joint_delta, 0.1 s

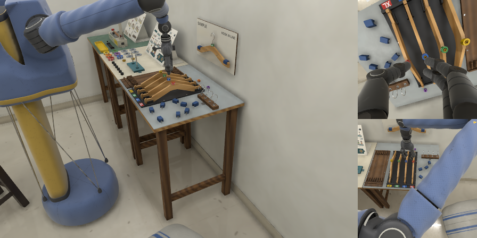R joints 113 36 -117 114 -71 10 98, 713 -178 998, 4 0 -100, 39 92 1, 32, tips 0 -28 177, 15 27 178, -15 26 178. Torso joints 712. Base. Camera 152 -1671 1651, 32 78 -54, 91 -40 -4

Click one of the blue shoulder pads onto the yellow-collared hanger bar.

R509539496501477513629501t500500500i500500500m500500500 T499 B500500500
